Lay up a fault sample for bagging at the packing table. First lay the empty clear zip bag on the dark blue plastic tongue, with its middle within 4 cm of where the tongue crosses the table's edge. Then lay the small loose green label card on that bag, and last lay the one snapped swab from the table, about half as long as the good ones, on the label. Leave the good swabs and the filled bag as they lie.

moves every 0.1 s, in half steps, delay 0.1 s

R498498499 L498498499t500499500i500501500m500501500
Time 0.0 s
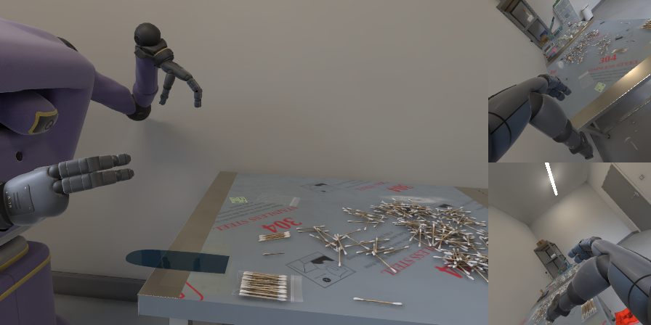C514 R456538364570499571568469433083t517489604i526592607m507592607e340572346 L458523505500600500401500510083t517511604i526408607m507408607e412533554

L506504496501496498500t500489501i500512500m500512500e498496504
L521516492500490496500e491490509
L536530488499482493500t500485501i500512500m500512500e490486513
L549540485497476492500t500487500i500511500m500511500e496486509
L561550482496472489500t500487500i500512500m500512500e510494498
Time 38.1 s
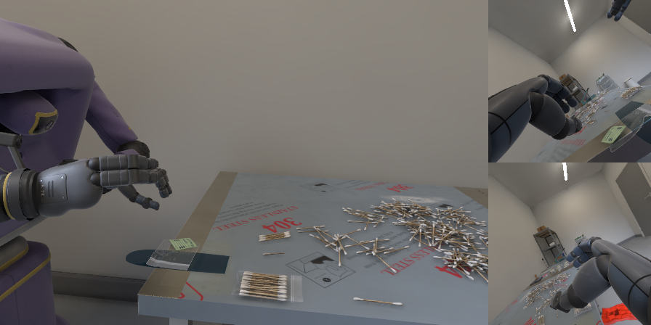C514 R466541370565525572575465444055t517505605i526576607m507576607e356576348 L462563423579560490440580508021t517478605i526442607m507442607e424562505

R546508525469496519500t500513500i500488500m500488500 L483458585501506516500e501474584
R546508525469496519500t500512500i500488500m500488500 L488464587501504516500e497468589
R545508527470494517500t500510500i500495500m500495500 L488468587502504514500e492464589
R542510524471494515500t500502500i500494500m500494500 L490474575501504512500e489462576
R524506515482498510500t500502500 L495486540501502507500
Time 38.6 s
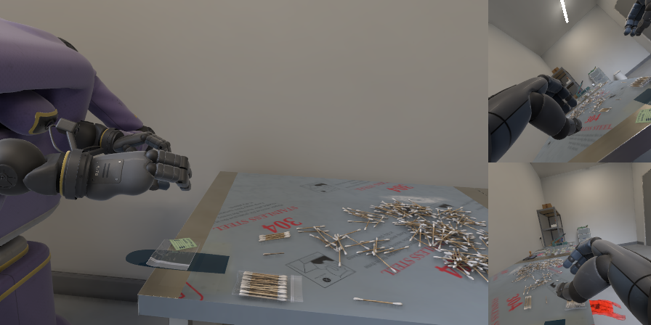C514 R479545376555554564583464458026t517520606i526562607m507562607e376575346 L458554446570571488430571512021t517478605i526442607m507442607e422554528

R506500505494500504500i500497499m500498499
Rt501511497i500492497m500496498 L498498499
Rt500503499i500497499m500498499
Rt501509498i500492498m500496499
Rt499496501i500502501m500502501
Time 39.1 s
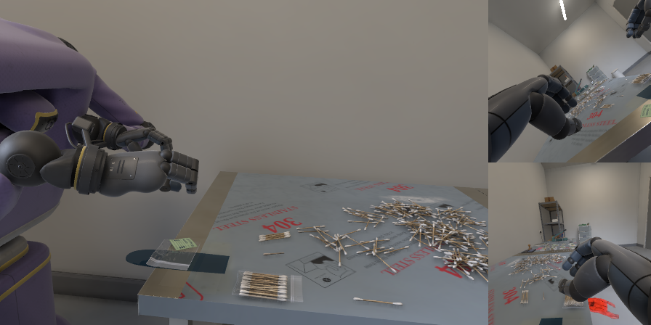C514 R480546377554557562584465459014t517526604i526556605m507556605e378575347 L458554447569572488430570513021t517478605i526442607m507442607e422553529

R496494500
L496498498
Ri500502501m500502501 L496498498
R498496499
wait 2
R512504508491498505500 L516498503
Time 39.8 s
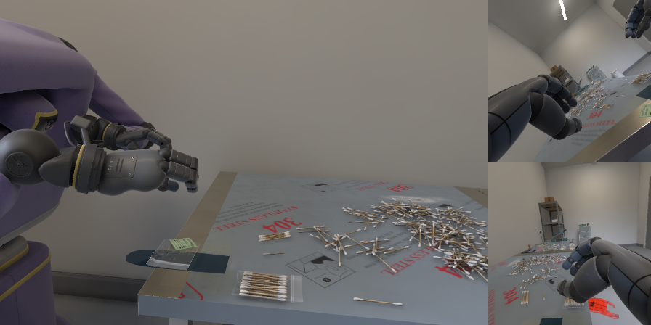C514 R480545377554557562584465459021t516522605i526559607m507559607e378575347 L458554447569572488430570513021t517478605i526442607m507442607e422553529

R526512516482496511500 L537500510
R536520523475494515500 L557500520502502505500
R539522525473494516500 L564500527503504512500e514452542
R541522526472496518500 L570500539502506514500e509440553
R540522527472496518500 L567502551504506515500e499436559
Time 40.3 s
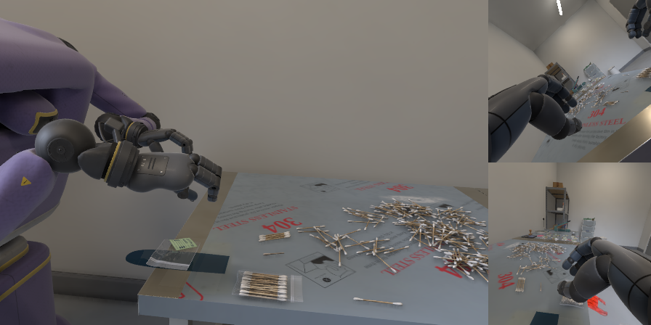C514 R489551382542575550590469470021t516522605i526559607m507559607e392570346 L473554453563576488425564515021t517478605i526442607m507442607e424543538

R540522527470494517500 L559502563504506515500e489434563
R540522527471494515500e565466497 L550500569504506515500
R540524527473494516500e566460491 L541500569504506515500
R542524524472496518500e565458501 L533498566503506512500
R539522525473496516500e562456509 L527498556501506512500
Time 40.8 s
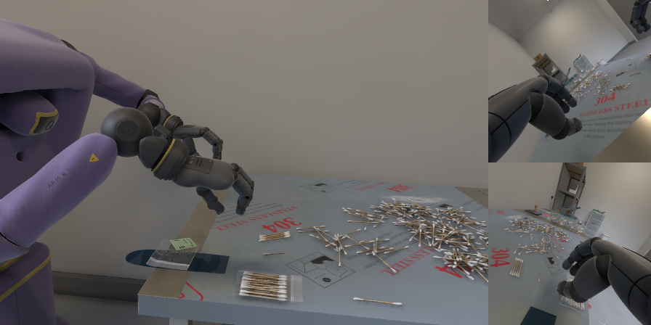C514 R500559389526592529596478482021t516522605i526559607m507559607e410561347 L486555471551585487418553522021t517478605i526442607m507442607e419526554

R537520526474494514500e558452507 L522500548502504510500
R533518520476496513500e553452505 L516498538503502508500
R526514514482496511500e543458502 L511498529502502505500
R512506508490498507500e523474502 L506498516501502503500
Re508490502
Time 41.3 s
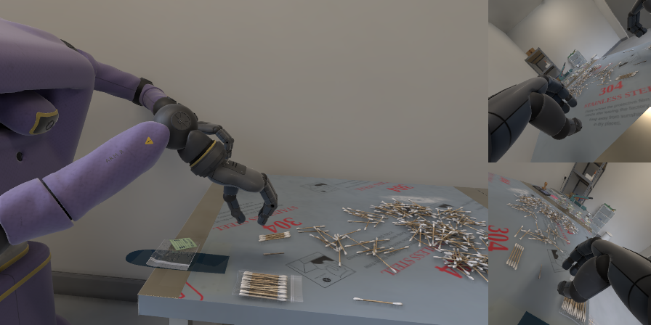C514 R508564393515598512599487489021t516522605i526559607m507559607e421550348 L490556481545588487415547524021t517478605i526442607m507442607e414520559

R498496499
hold
R498498499 L499500497
R498512499e497526516 L499510497e498540495
R500530500e497558531 L499528497e491580491
R500546500e498576539 L500544500e489600491
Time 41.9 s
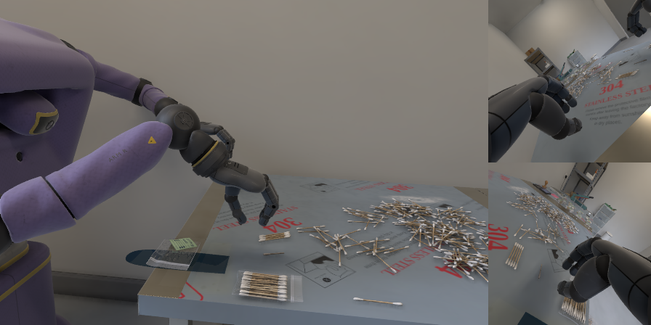C514 R508567393515598512599487489021t516522605i526559607m507559607e421556351 L490558480545588487415547525021t517478605i526442607m507441607e413528558

R500544500500500500500e498576537 L500544500500500500500e488600488
R497536501e500568533 L497534501e488596488
R496522500e501556531 L497520501e487586485
R496502498e499530530 L497502501499498497500e487566481
R496492498e498508519 Le491536485
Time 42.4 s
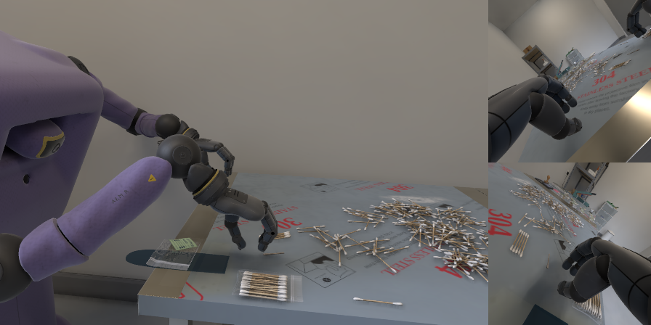C514 R508577393514598512599487489021t516522605i526559607m507559607e420573360 L490568480544589487415546525021t517478605i526442607m507441607e409551555

L498494499501500498500
hold
hold
R504498506499514502500e513490506
R510496511499528506500e526478510
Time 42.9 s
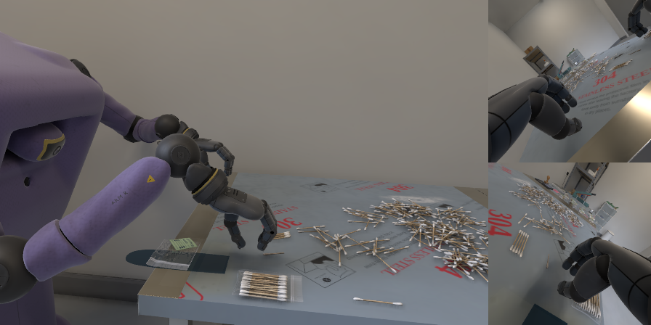C514 R508576393514598512598487488021t516522605i526559607m507559607e421572361 L490568480545588487415547525021t517478605i526442607m507441607e409552554

R513496515500532509500e534470513
R514498513499532511500e535466516
R512498512498532510500e535464519
R512496512498534510500e535462520
R514498513498534508500e536458523
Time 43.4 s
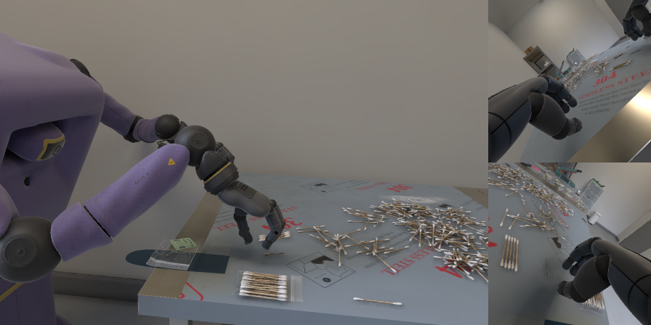C514 R512576397508599507591495459021t516522605i526559607m507559607e430563365 L490568480545588487415547525021t517478605i526442607m507441607e409552554

R514498513498532508500e535456525
R512498512499532511500e533452528
R513500510499532511500e531450532
R513500510498532508500e528446535
R512502512498532508500e526446539
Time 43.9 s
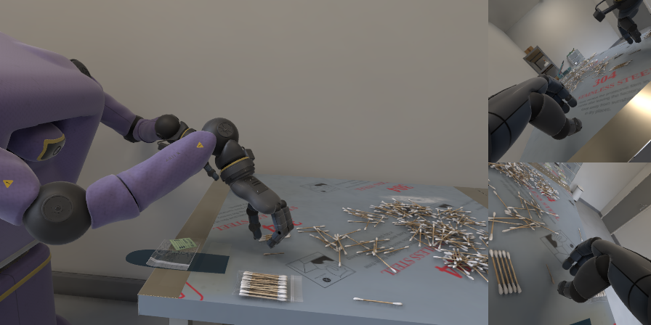C514 R516577401501600504575502433021t516522605i526559607m507559607e438550373 L490568480545588487415547525021t517478605i526442607m507441607e409552554

R512502512499524506500e520452538
R509506509500516504500e513462530
R505502504
hold
hold
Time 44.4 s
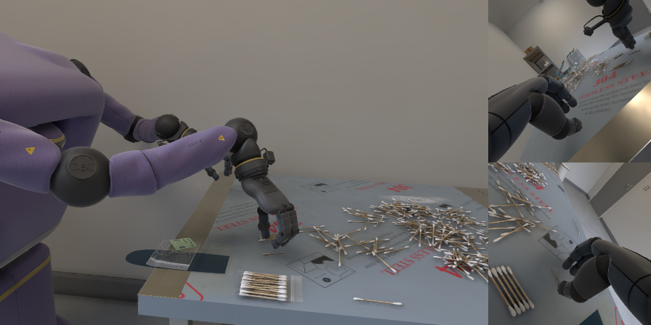C514 R518579404497600504562505422021t516522605i526559607m507559607e441543379 L490568480545588487415547525021t517478605i526442607m507441607e409552554

hold
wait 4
R495496496
hold
R496498498
hold
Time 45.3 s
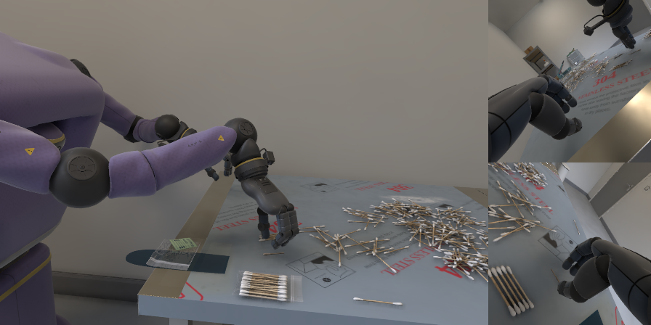C514 R518579403497600504563505422021t516522605i526559607m507559607e441543378 L490568480545588487415547525021t517478605i526442607m507441607e409552554

R499500502
R502502505
R504502506
hold
hold
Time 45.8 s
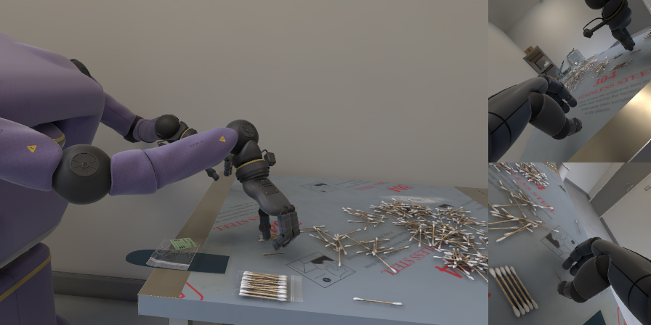C514 R519580405497600504563505422021t516522605i526559607m507559607e441542380 L490568481545588487415547525021t517478605i526442607m507441607e409552554

hold
R496500498
R496504498e503494499
R496508498e503494499
R499508497e502494501
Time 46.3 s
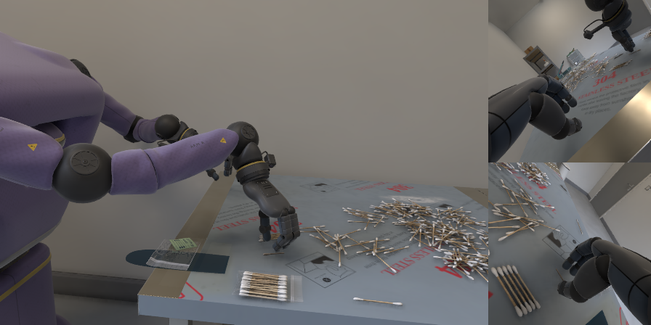C514 R519581405497600504563505422021t516522605i526559607m507559607e441542379 L490568480545588487415547525021t517478605i526442607m507441607e409552554

R498508499
R496508498
R496508498
R497508497
R496508498
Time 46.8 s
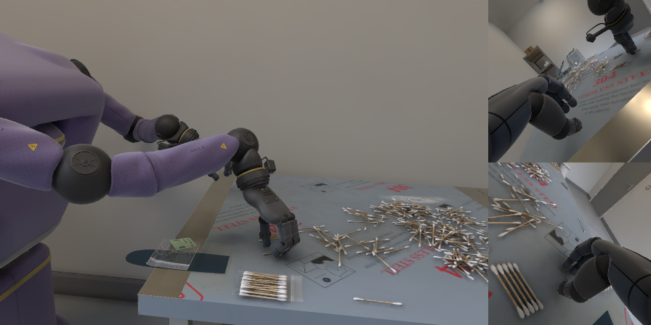C514 R519584405497600504563505422021t516522605i526559607m507559607e441542379 L490568480545588487415547525021t517478605i526442607m507441607e409552554

R496508498
R496496498
hold
hold
hold
hold
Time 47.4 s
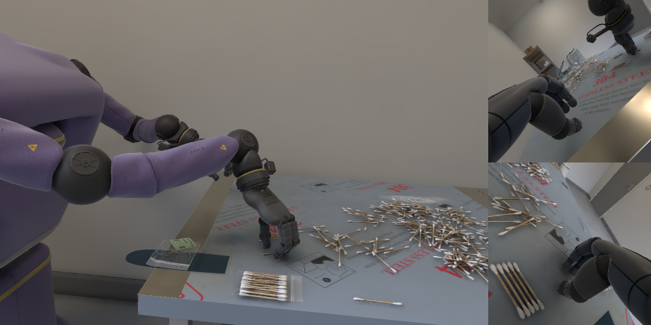C514 R519584405497600504563505422021t516522605i526558607m507558607e441543379 L490568480545588487415547525021t517478605i526442607m507441607e409552554

hold
Rt500504501i500495500m500495500
hold
Rt500505500i500495500m500495500
Rt500506500i500495500m500495500
Rt500506500i500495500m500495500
Rt500505500i500495500m500495500
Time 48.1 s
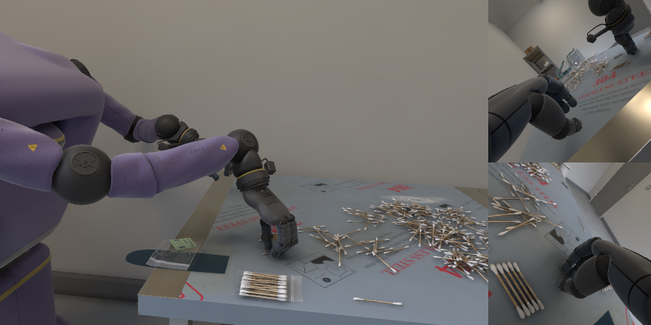C514 R519584405497600504563505422007t517529606i526551607m507551607e441543379 L490568480545588487415547525021t517478605i526442607m507441607e409552554

Rt500506500i500495500m500495500
Rt500506500i500495500m500495500
Rt500502499i500498499m500499499
Rt500505498i500497498m500498499
Ri500497498m500498499
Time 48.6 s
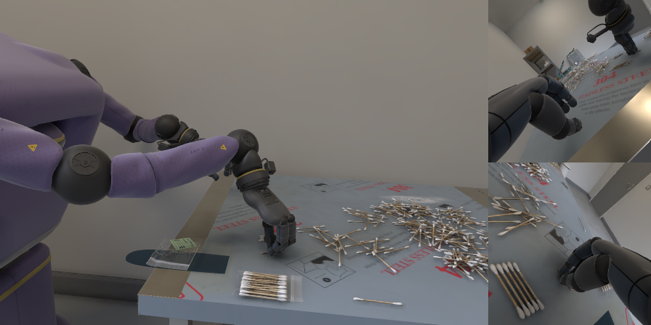C514 R519584405497600504563505422000t517535605i526546606m507546606e441543379 L490568480545588487415547525021t517478605i526442607m507441607e409552554

Ri500497499
hold
hold
R496498500500498500500
R490498502500484500500
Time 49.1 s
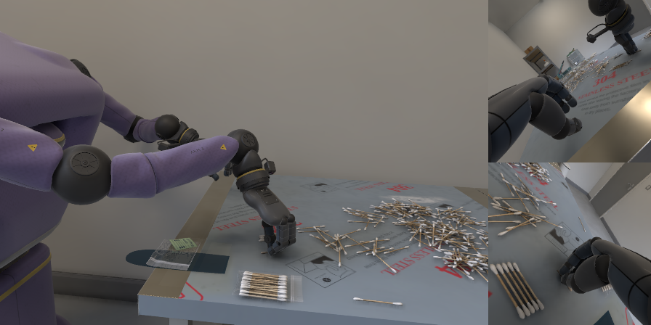C514 R519584405497600504563505423000t517535605i526545606m507545606e441543379 L490568480545588487415547525021t517478605i526442607m507441607e409552554

R483498503500472500500
R479498502500466500500
R479498503500464500500
R479498503500464500500
R480498504502464501500
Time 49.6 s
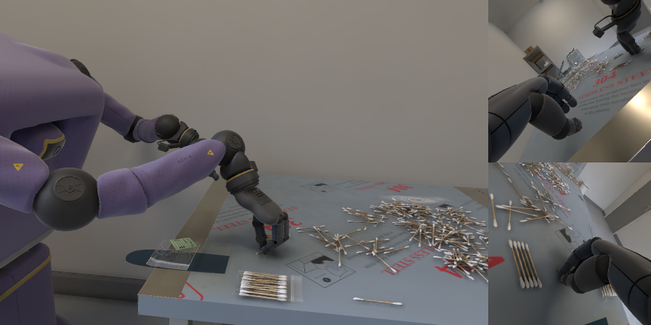C514 R515584406496600503582504442000t517535605i526545606m507545606e439550371 L490568480545588487415547525021t517478605i526442607m507441607e409552554

R481500502501466503500
R481498502500466500500
R479498503500464500500
R479498503500464500500
R479500503500468500500
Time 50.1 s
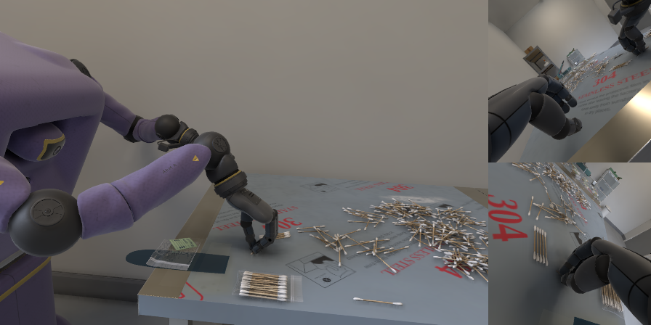C514 R510584407495600501597505476000t517535605i526545606m507545606e435556361 L490568480545588487415547525021t517478605i526442607m507441607e409552554

R476500504500472500500
R467500505499482502500
R457500507
R454502505
R454500505
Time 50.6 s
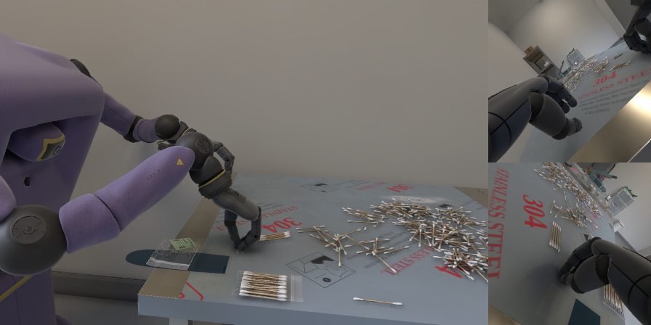C514 R501584409495600500599505490000t517535605i526545606m507545606e432560356 L490568480545588487415547525021t517478605i526442607m507441607e409552554

R454500503502502501500
R454500503
R456500504
R459500503
R466500502
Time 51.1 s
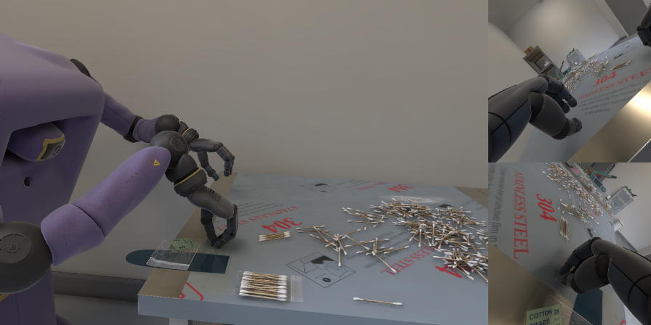C514 R490584410495600501599505489000t517535605i526545606m507545606e427565354 L490568480545588487415547525021t517478605i526442607m507441607e409552554

R473500501
hold
hold
hold
R499490497i500499500m500500501e508492497
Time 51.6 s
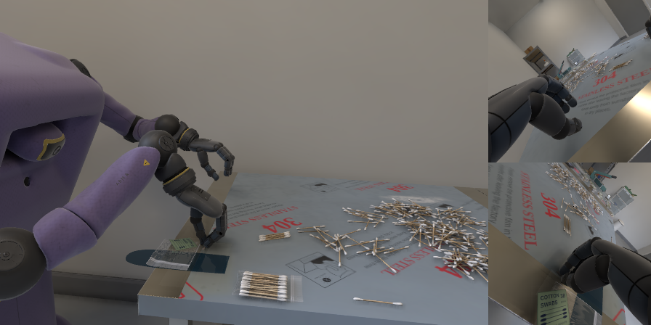C514 R486584411495600501599505489000t517535605i526544606m507544606e426566353 L490568480545588487415547525021t517478605i526442607m507441607e409552554

R496484498t500493502i500508502m500508502e512484492
R494486499499502497500t500479502i500520502m500521502e510486492
R491492500t500470500i500529500m500525500e505492489
R489498499500500496500t500475499m500524499
R488498497500500496500i500515498
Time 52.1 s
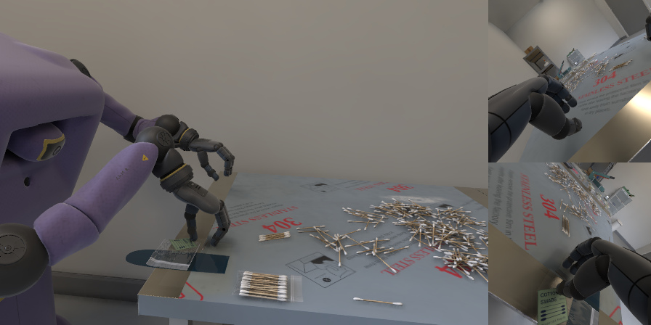C514 R485582411496600500599504488036t517514607i526566608m507566608e428564351 L490568480545588487415547525021t517478605i526442607m507441607e409552554

R487500499500500496500i500507499
R487498499
R487498500499500497500
R487500500500500496500
R487500499500500496500
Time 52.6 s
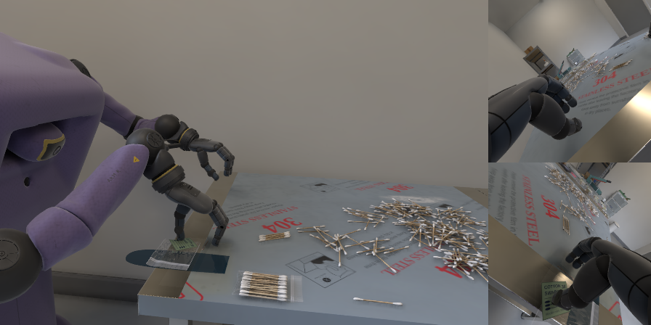C514 R482583411500600500599500489056t517505605i526576607m507576607e426565350 L490568480545588487415547525021t517478605i526442607m507441607e409552554

R488500497500500496500
R492498498
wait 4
R500498500
hold
R500496500
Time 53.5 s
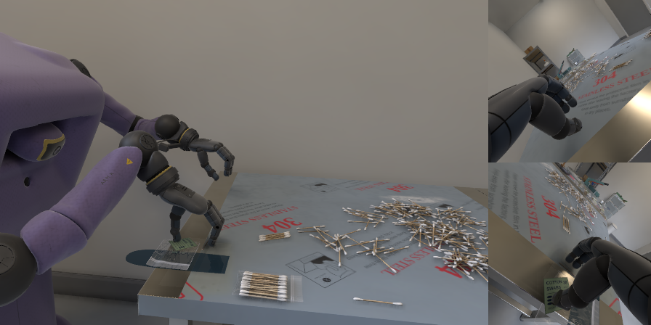C514 R481583411502600500599498489056t516505605i526576607m507576607e425566349 L490568480545588487415547525021t517478605i526442607m507441607e409552554

hold
hold
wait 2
R498502499
R498508499
R499510497
